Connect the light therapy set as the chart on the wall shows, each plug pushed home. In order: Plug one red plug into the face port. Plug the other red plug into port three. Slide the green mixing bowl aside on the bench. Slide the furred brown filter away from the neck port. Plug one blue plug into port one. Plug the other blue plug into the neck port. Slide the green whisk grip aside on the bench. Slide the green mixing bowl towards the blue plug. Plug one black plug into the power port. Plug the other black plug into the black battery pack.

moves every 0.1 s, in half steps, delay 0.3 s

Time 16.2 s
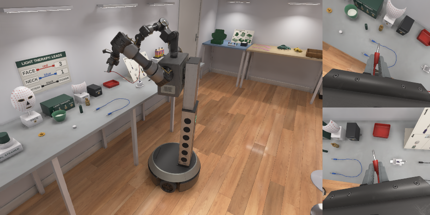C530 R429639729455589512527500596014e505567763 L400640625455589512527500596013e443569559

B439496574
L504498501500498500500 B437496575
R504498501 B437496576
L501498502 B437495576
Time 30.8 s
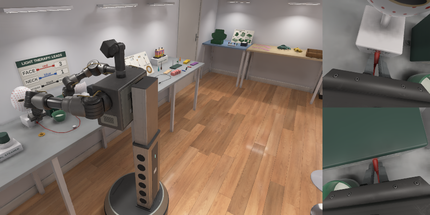C530 R297724623463590525555500583014e371633629 L261724568452582532556500583013e322639499

L502498499
R500498500500500500500
hold
hold
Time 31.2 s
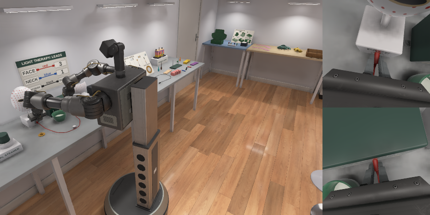C530 R297724623463590524555500583014e372633630 L261724568452582532556500583013e322638498

R500500500500500500540 L502498499500500500517
R500500500500500500540
R502500499500500500540
L501498498
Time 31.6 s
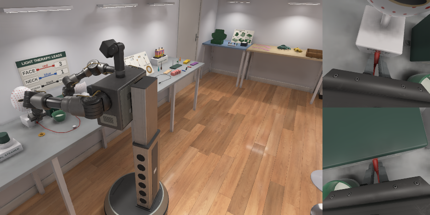C530 R297724623464590524555500583014e372633630 L261724568452582532556500583013e322638498

hold
hold
R500498500 L502498501
R505484497 L507488498
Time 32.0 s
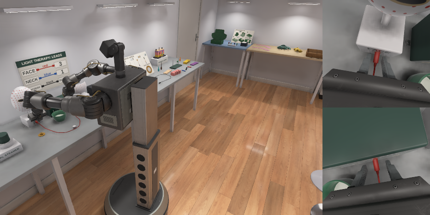C530 R297724623464590524555500583054e372633630 L261724568452582532556500583030e322638498

R515466492 L515476492
R531444492 L525462486501500498500
R546432498 L533454484501500496500
R562444523 L544452491502500492500
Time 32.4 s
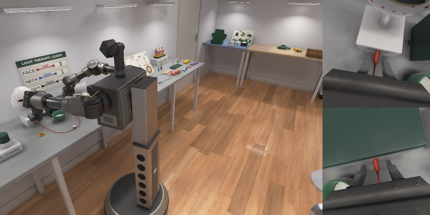C530 R298723623464590524555500583058e372632630 L261723568452582532556500583030e322637497

R574466549e544456574 L552458498501500490500
R579484567500502500500 L560466514501500488500
R580494571 L567478529502500486500e504474509
R578498571 L570492540502500486500e506484524
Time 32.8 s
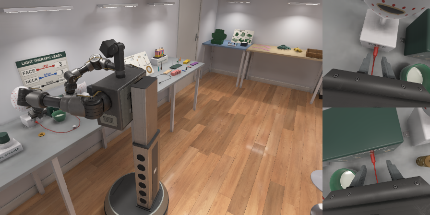C530 R304713622463590524555500583058e376622638 L266716565453582532555499583030e321630491

R579496569 L565500543502500486500e507492529
R575496568 L556506538501500488500
R572500563 L545506531501502490500
R552506545 L533504523502502494500
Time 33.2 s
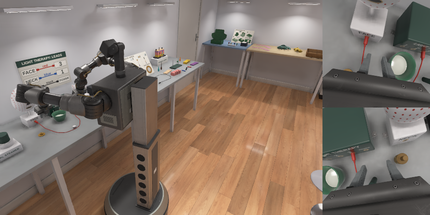C530 R322709637463590524556500583058e388617655 L281710570461586534555492583030e321624492

R532512527 L523502515501500496500
R513512512 L511500507
L503500503501500498500
hold
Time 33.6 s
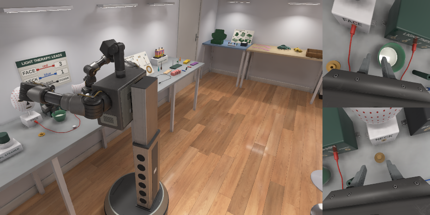C530 R336709649463590524556501583058e401616668 L291711576467588535555488583030e322625496

hold
hold
R497510503 L498506501
R490520506 L495516505
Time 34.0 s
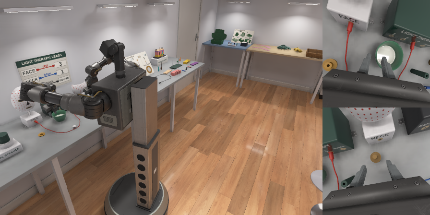C530 R338711650463590524556500583058e402617669 L292711577468588535555487583030e322625497

R483536510 L492526508
R478548513500498500500e485528494 L489532511
R477554515 L487534511
R477554515 L489532511
R482544512 L491528510
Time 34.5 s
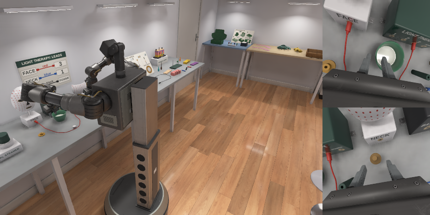C530 R336715651463590524556500583058e401620669 L291714578469588535555487583030e322627499

R485532508 L492522508
R493516504 L495514505
hold
hold
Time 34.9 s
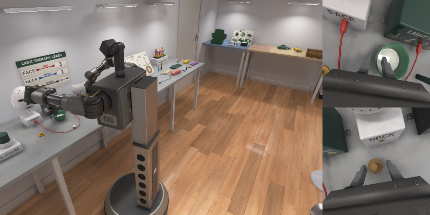C530 R332725654464590524555500583058e398627668 L289720581469588535555487583030e323632502

hold
hold
R500500500500500500494 L500500500500500500494
hold
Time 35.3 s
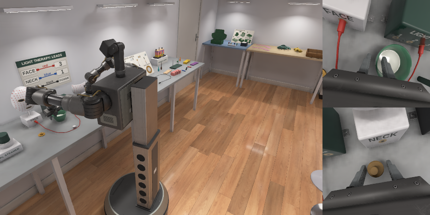C530 R331728655463590524555500583058e398629667 L288722581469588535555487583030e323634503

R500500500500500500494
R500500500500500500494 L502498501500500500494
L500498500500500500494
R501500498500500500494 L500500500500500500494
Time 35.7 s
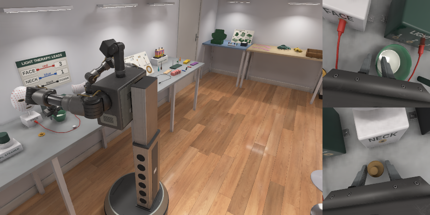C530 R331728655463590524555500583051e398629667 L288722581469588535555487583024e323634503

L500500500500500500494
R500498500500500500494 L501500498500500500494
R500498500 L500498500500500500496
L500500500500500500497
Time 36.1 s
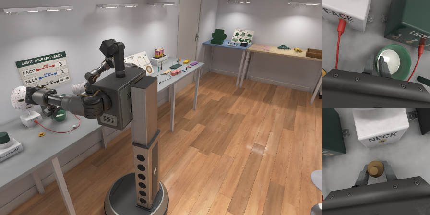C530 R331728655463590524555500583040e398629667 L288722581469588535555487583012e323634503

L500500500
R500500500500500500494 L501500498500500500497
R499498498 L500498494
R497494495 L500496484
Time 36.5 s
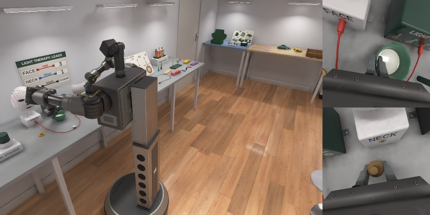C530 R331727655463590524555500583038e398629667 L288722582469588535555487583007e323634503

R494492490 L501494467
R492494483 L501494451
R489498478 L500496440
R486500475 L502496432
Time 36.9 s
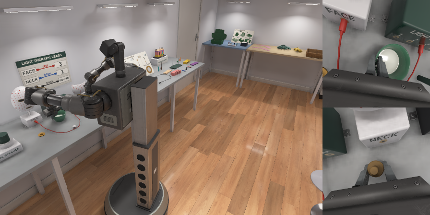C530 R330727654463590524555500583038e397629667 L288721580469588535555486583007e323633501

R485500477 L502496432
R487498480 L503496435
R490500483 L503500445e496488453
R493504488 L501504459e497496464
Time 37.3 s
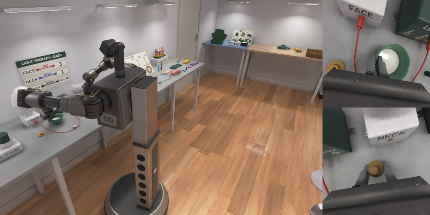C530 R328727650463590524555500583038e395629664 L288721567469588535555487583006e320632490

R496506493 L500504475e499498481
Re493496494 L501504488e500500494
Le499500502
hold
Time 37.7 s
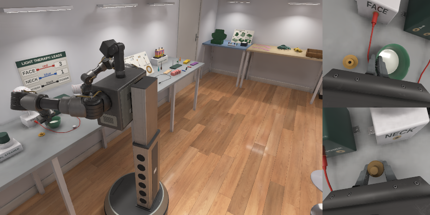C530 R326727647463590524555500583038e392630662 L288721557469588535555486583006e319630480

hold
R500498500500500500522 L500504500498500501535
hold
hold
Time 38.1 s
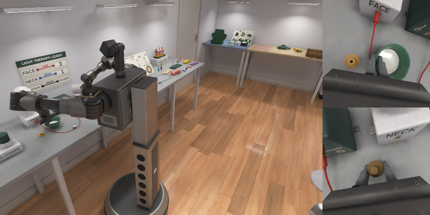C530 R326728647463590524555500583038e391629661 L288721556469588536554486583006e319630478

hold
hold
hold
R502498499 L502496499
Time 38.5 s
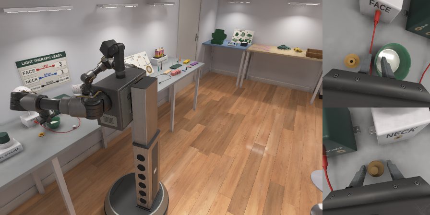C530 R325727647463590524555500583060e391629661 L288722556469588535555487583035e319630479

R507484496 L506482493
R515466492 L512466487
R523440485 L518442478
R530420479 L526426474
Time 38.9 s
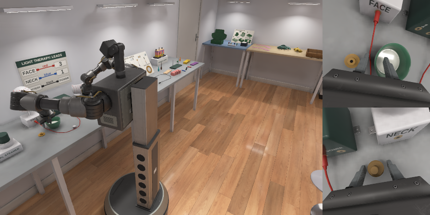C530 R326727647463590524555500583060e391629661 L289722556468588535555487583041e319630479

R531404477 L527410470
R530400479e520426501 L526406472498498499500
R524398482500496500500e521426498 L522404473496494501500
R519396482500492500500e527428499 L519402476496492501500
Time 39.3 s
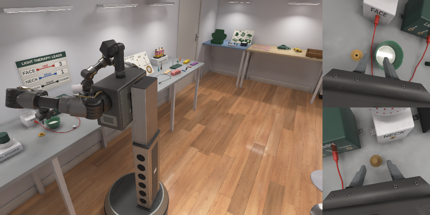C530 R331714644463590524555500584060e394622663 L292709552468588535555487583041e320623473

R517394484500490500500e534428499 L517400476496492501500
R516394486500490500500 L516398478493492502500
R515396483502490501500 L519400476493490502500
R517396482502490501500 L519402474493490502500
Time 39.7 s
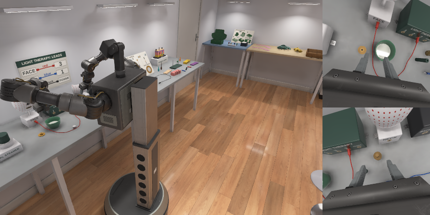C530 R335693640462590523552501585060e399607663 L297690546466589532551489585041e323608467

R518396478500492500500e539430488 L520402470495490503500e537428487
R523398475500492500500e546418477 L524404465495490505500e542428484
R526398472502490501500e549418474 L529406462495490505500e545432481
R531402469502490501500e549434478 L532410459493490502500e551430479
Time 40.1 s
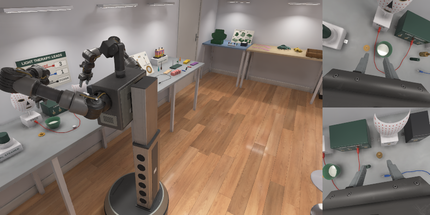C530 R339672636459589521546500589060e407594663 L300669541462589526546493589041e329594464

R532406467500490500500e550436474 L532416457495490503500e560428477
R531412469500492500500e553434471 L530422458495490503500e558434476
R525432476500494500500e542450476 L525440468496494501500e550448483
R517452484500496500500 L517456476496496501500e544458489
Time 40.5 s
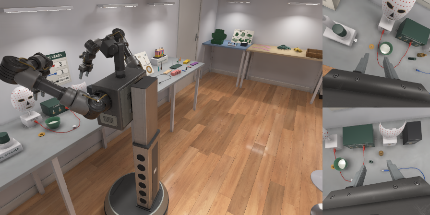C530 R344652630458589518540500592060e416578658 L306651533458589520540498592041e338580460

R506476491500498500500 L508478488e528474495
L501492498
hold
hold
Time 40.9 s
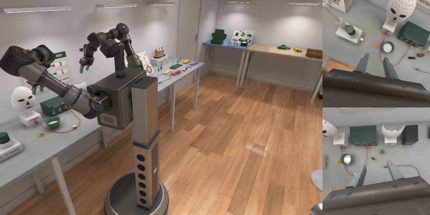C530 R349639626456588517536500593060e425568653 L311639526456588516536501593041e349569456

R500500500
hold
hold
B500500494
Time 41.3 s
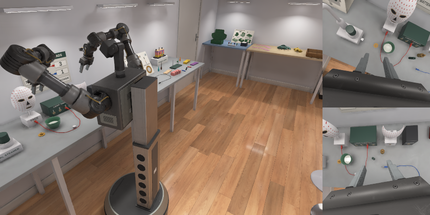C530 R349638626457588517536500593060e425568653 L311639527456589516536501593041e350567456

L500500500 B500500482
B500500469
R503500505 L503498505 B500500457
B500500447
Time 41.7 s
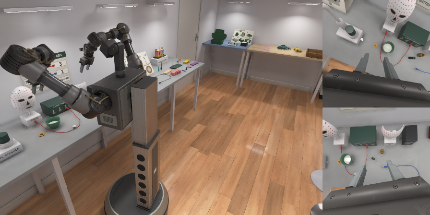C530 R350638627457588517537500593060e426568653 L311639528456588516537501593041e350567456

B500500438
R504500501 L501500502 B500500431
B500500426
B500500422
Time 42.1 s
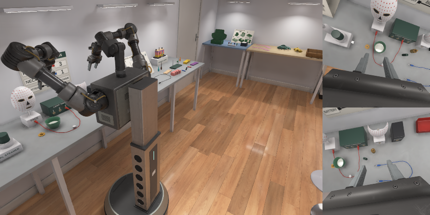C530 R364638640459588523549500587060e441568656 L312639548459588522549501587041e342567469

B500500422
B500500423
L500500500 B500500428
B500500432
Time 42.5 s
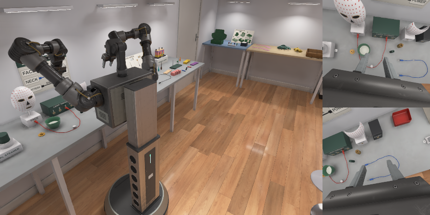C530 R391638657466588532567500574060e469568656 L320639579465589531567501574041e332567495

B500500441
B500500449
L499500498 B500500460
R496500499 B500500472
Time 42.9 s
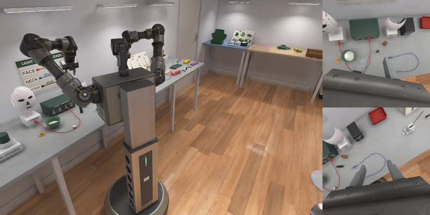C530 R420639668473588538581500558060e496568649 L333639606472589537581501558041e327567522

L497500497 B500500486
R494498498 L495500495
hold
hold
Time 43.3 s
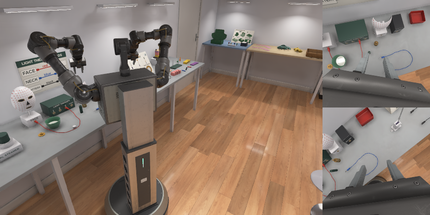C530 R435639671477588541587500549060e511568643 L342639619476588540587501549041e327567538

hold
hold
R492504500499494498482 L510506503499494498500
R478508498497486495500 L518516503500486494500
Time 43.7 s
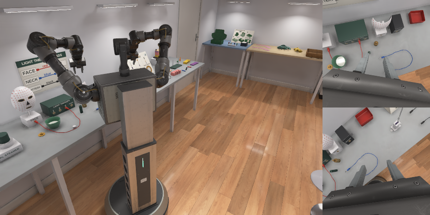C530 R434638670477588541587500549060e511568643 L342639618476588540587501549041e327568539

R461514498496478493500 L529526506498476491500
R451520499496472493500 L541534509497470489500
R443524497494466492500 L549538511495466486500
R443524497494464492500 L551540510495464486500
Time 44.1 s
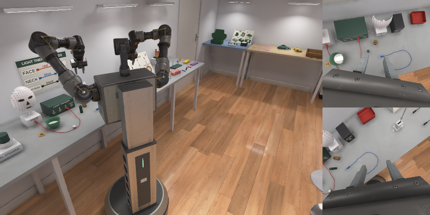C530 R432639670477589538584499554050e509568643 L344641618476589538584499554041e328568540

R441522496496462493500 L550540507495464486500
R441524494495462495500 L550540507497462489500
R441526494495464495500 L550540507497462489500
R445528496495464495500 L551540510496462491500e543508555
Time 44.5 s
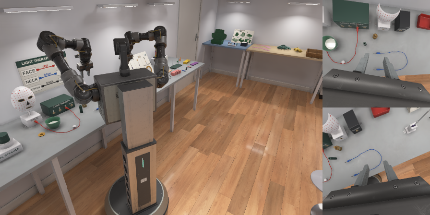C530 R420644670474592529569497572042e500571646 L354649620476592530568494573041e333568551

R447530498495464496500 L549540509494462490500e553498548
R447532496494462498500 L549540509496462493500e556500546
R449536497496462499500 L552538508496462493500e547510548
R450538495498462499500 L552538508496462493500
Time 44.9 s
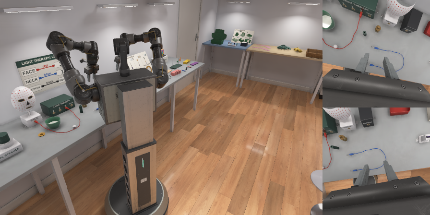C530 R408649669472594518548497588042e491575649 L364657622476595521545492589041e341570563

R450538495496462501500 L549538509496462493500
R452538495496464501500 L547540509497462495500
R453542498497464503500 L548540507497462497500
R455542496497464503500 L548540507495462496500
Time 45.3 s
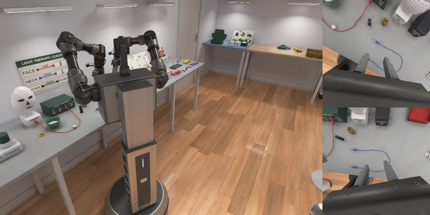C530 R399656669470595509525499597042e481580651 L373664623476596512522493597041e351572573

R457542497497464503500e460530504 L548542507495462496500
R456544494496462505500e458530501 L546544506496462499500
R458546495496462505500e460536502 L543548503496462501500e551526534
R459544497498464508500 L539550500496462501500e550526530
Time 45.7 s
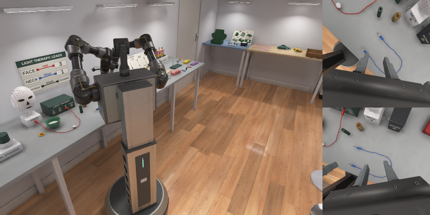C530 R390664668468595498500502600042e473587653 L383672625477597503495496600041e359579583

R460544495498464508500 L537550500496462501500e539534531
R460546495497464510500 L534554499496462501500
R458546495497464510500 L526558497495462503500
R457548497497464510500 L519560491495460505500
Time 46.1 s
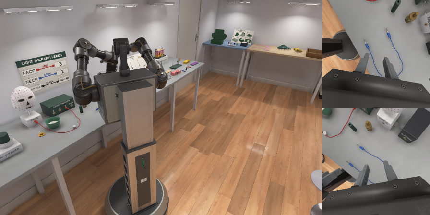C530 R380675667466593486470504595042e464594653 L393683626478597492465499594041e368585591

R457546497497464510500 L512560487495460505500
R462540496497468512500 L506560485496462505500
R470532496499474510500 L499562481496462507500
R480524497500482508500 L493562479496464507500
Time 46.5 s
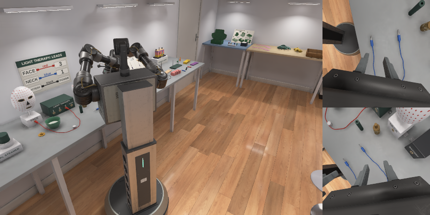C530 R371684666466591475446503584042e455604653 L398695625479596483441502580041e374596598

R490512497 L487568478496472505500
R496504499 L484572475496480505500e482556512
R498498499500500500500 L487564478497488503500e490542508
L490550483e488534505
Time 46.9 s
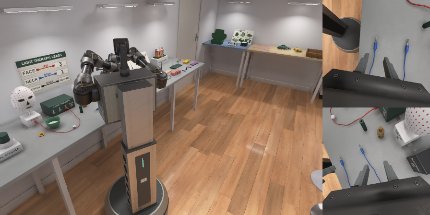C530 R366690666465588469433500574042e448612651 L397708621480595474422501562041e373608602

L496528491e491518502
hold
L500502500
hold
